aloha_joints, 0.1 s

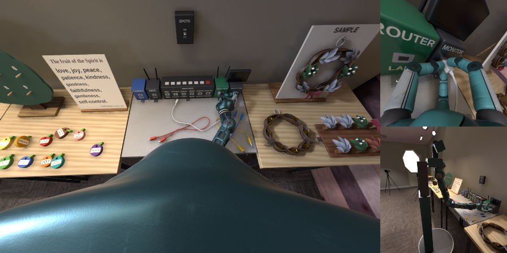R joints 31 11 80 -105 41 -167, 620 -247 53, 85 -52 -13, -51 -86 9, 10, tips 0 -6 146, 15 8 151, -15 9 152. Torso joints 614. Base. Head 1 64. Camera 92 1 687, 44 1 -90, 2 -100 0
[0.547, 0.191, 1.397, -1.830, 0.723, -2.915, 0.07, 0.000, -0.006, 0.146, 0.015, 0.008, 0.151, -0.015, 0.009, 0.152, 0.614, 0.000, 0.000, 0.000, 0.025, 1.120]

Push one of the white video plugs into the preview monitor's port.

[0.530, 0.163, 1.451, -1.864, 0.713, -2.872, 0.16, 0.000, -0.018, 0.151, 0.018, 0.010, 0.152, -0.020, 0.012, 0.153, 0.614, 0.000, 0.000, 0.000, 0.025, 1.120]
